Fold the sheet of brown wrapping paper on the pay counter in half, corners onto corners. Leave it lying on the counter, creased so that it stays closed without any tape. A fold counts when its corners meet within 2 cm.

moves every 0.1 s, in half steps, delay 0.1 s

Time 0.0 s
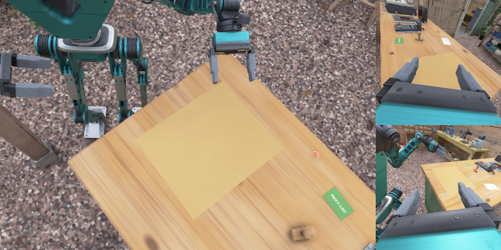C567 R424669350592535517529468410094e347713369 L541687361511532406401497487094e509719461

hold
R504508504496500500500 L496504493504502500500
R513522512486500498500 L488510481510506497500
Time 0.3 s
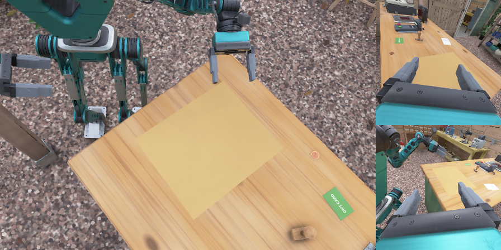C567 R425670350592535517529466411094e347713369 L540687361510533406401497488094e510718461

R522540520477500498500 L480520470518512495500
R529552526470502497460 L473528460524516495500
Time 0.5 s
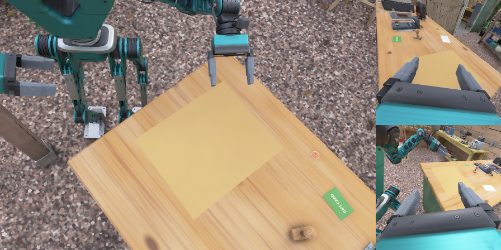C567 R427674353592536514529458414094e347716373 L538689357507539408400500492094e514716460

R532558529466502495460 L471536456527518495500
R533562530464502496464 L469540455527520495500
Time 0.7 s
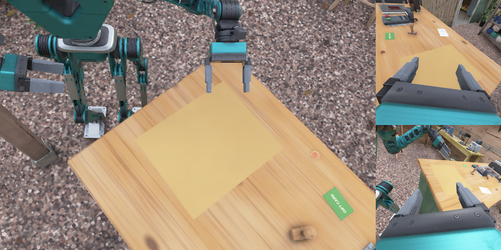C567 R431681356593536508527447420076e347721378 L535693352502548412400502499094e521712457

R533562530465502497500 L469546455527522495500
R532560529465502497500e500538567 L468552454527522495500
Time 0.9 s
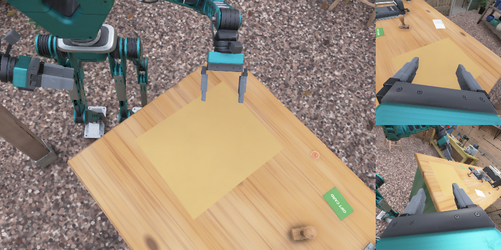C567 R434687359593535503526436428058e346726385 L531698347496557418400503508094e527708453

R532560529464500496500e500536572 L469558455525522496500
R533560530464500496500 L469562457525522496500
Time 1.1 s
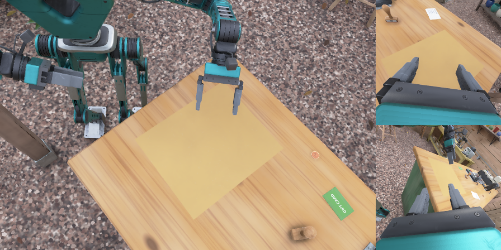C567 R438694362594534497525426437049e347730393 L528704342490565424401504516094e533703449

R533560530465502497500 L470566459525522496500
R533558530465502497500 L471572461523524497500
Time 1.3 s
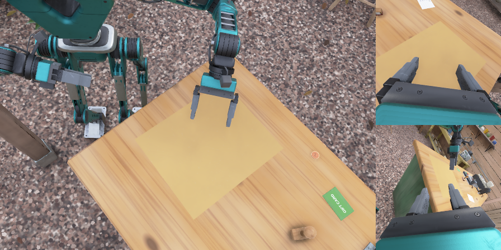C567 R442701366594532492524418448049e345733401 L525712338485572432403503525094e538698444

R533560530464502496500 L477568467520522499500
R531560529464502496500 L484554477515516499500
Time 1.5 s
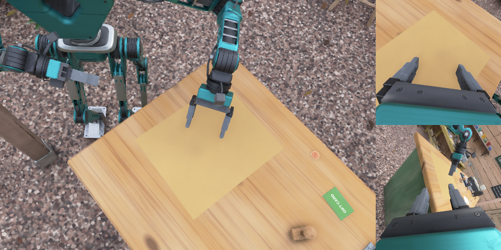C567 R446707369595529487522411459049e344734409 L522720334480577440406501534094e541694438

R527554527470500497500 L489534488509510500500
R522542522477500498500 L496514496
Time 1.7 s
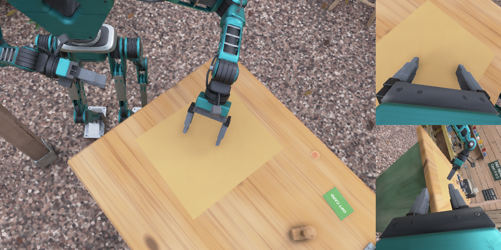C567 R449713372595526484521407471049e342735416 L521724332478580444407500538094e543691435

R513526513486500498500
R505510506
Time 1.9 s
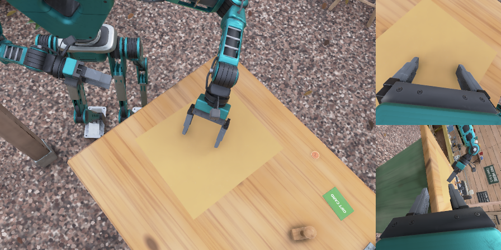C567 R450717374595524482520405477049e341735419 L521724332477580444407500538094e543691435

hold
hold
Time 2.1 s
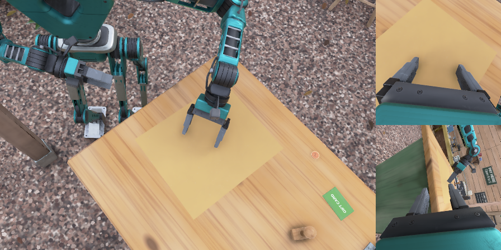C567 R451717374595524482520405477049e341735419 L521724332477580444407500538094e543692435

L500500500
L500504500
L500510500e503494501
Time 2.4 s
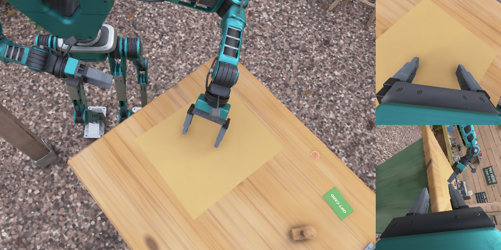C567 R451717374595524482520405477049e341735419 L521725332477580444407500538094e543692435

L500512500e503494501
L500512500
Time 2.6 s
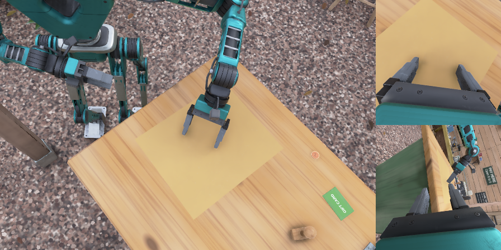C567 R451717374595524482520405477049e342735419 L521726332477580444407500538094e543691435

L500512500
L500510500
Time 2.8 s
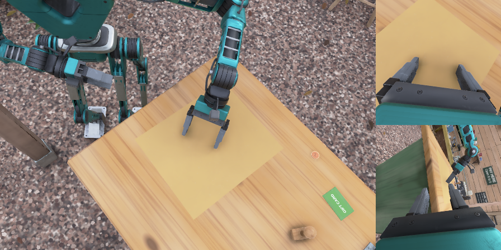C567 R451717374595524482520405477049e342735419 L521727332477580444407500538094e543691435

L500510500
L500512500
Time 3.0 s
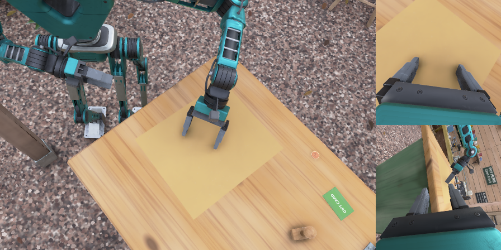C567 R451717374595524482520405477049e342735419 L521728332477580444407500538094e543692436

L500500500
hold
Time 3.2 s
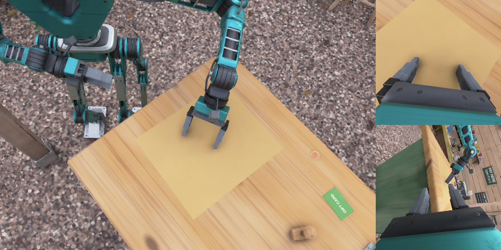C567 R451717374595524482520405477049e342735419 L521728332477580444407500538094e543692436

hold
hold
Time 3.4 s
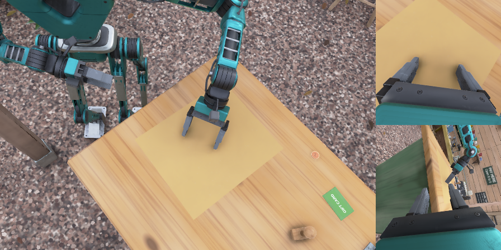C567 R451717374595524482520405477049e342735419 L521728332477580444407500538094e543692435

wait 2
L500506500
L500510500
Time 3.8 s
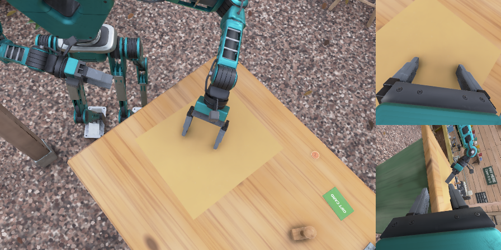C567 R451717374595524482520405477049e342735419 L521728332477580444407500538094e543692435

L492512497502492499500
L484512495502482499500
